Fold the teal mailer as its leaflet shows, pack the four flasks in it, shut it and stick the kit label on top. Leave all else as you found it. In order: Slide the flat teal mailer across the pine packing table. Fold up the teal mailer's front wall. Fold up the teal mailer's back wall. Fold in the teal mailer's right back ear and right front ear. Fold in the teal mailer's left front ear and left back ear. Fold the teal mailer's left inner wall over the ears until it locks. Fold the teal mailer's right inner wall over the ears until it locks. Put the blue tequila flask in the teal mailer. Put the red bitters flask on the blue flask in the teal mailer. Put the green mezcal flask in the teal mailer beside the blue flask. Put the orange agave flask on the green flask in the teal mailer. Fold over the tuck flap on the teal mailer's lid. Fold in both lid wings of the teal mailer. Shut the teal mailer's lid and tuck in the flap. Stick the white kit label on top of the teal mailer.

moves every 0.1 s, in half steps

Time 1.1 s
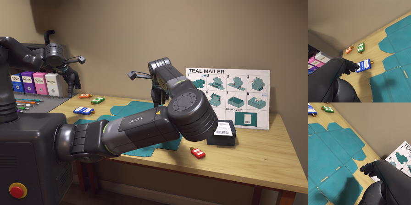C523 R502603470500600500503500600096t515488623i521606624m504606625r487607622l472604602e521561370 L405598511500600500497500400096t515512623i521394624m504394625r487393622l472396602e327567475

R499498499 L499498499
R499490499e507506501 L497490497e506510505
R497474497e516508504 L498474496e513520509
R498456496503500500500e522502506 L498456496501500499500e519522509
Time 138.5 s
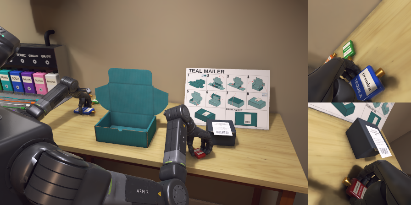C523 R544647454505599491586500550035t516522624i520571625m504571625r488571622l472567610e507629375 L397647563490599503468500405061t516491624i521415625m504415625r487415622l472418610e356619473

Lm500508499
hold
hold
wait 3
R499492499500498500500 L501490493500502500500
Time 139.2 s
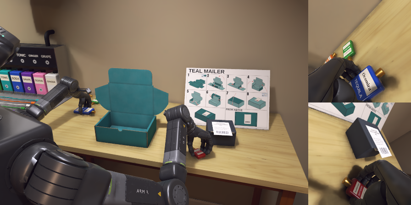C523 R544647454505599491586500551035t516521624i521571626m504571625r487570621l472567610e507629374 L397647563490599503468499405061t516491624i520415625m504415625r487415622l472418610e356619473

R494460503500486500500 L506460473500510500500t498478497i500512499
R488428510500470500500 L512430449501520499500
R481432515501456499500 L519432417501532499500
R477460517500446500500 L522458396500540500500
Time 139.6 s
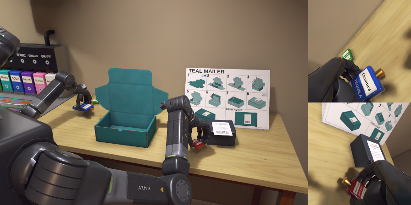C523 R541636457508599492572500569035t516521624i521571626m504571625r487570621l472567610e510626376 L400636551491599505453501412061t515491624i521415625m504415625r487415622l472418610e352621472

R475482518500440500500t499522495 L524476381499544501500
R477486519501440501500 L525482384499544501500
R475482521501438501500 L526480383500546500500
R475474521500440500500 L527476384499546499500
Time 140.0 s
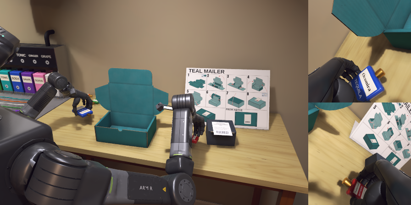C523 R537633461510599496541500591035t515521624i521570625m504571625r487570621l472567610e512624374 L405633530492599508430501428061t515491624i521415625m504415625r487415622l472418610e343628467

R474466520500440500500 L533466390497546500500
R474462520500440500500 L544458396497548500500
R477462519501438501500 L560450408497552500500
R477466519501438501500 L576450423500554500500
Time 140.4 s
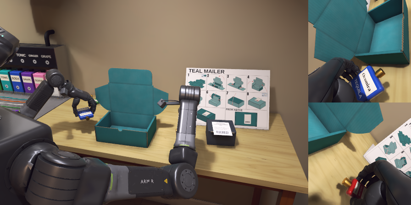C523 R531626467510599501493500600035t515521625i521570625m504571625r487570621l472567610e514618378 L416624508496599510408500460061t515491624i521415625m504415625r487415622l472418610e344628467

R477472519500440500500 L592458441500556500500
R475476521500440500500 L605470453499558499500
R475476521500440500500 L609486467499554499500
R475474518500444500500 L615496475499554499500
